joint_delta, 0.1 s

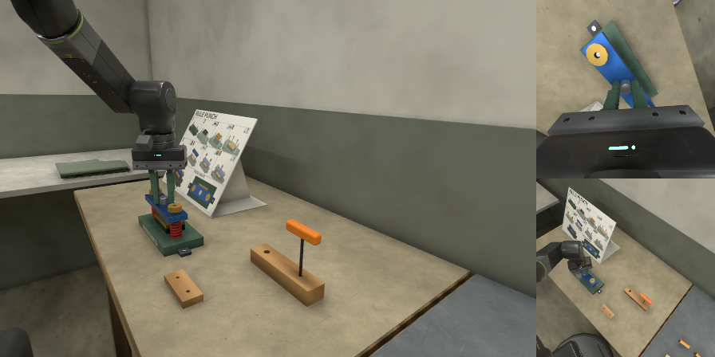R joints -58 39 87 -1 53 165, 378 386 95, 1 0 -100, -96 29 -1, 21. Torso joints 485. Base. Camera 330 -331 342, 38 88 -28, 92 -39 2

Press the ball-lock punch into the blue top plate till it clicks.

R500497500500503500479 B500500500
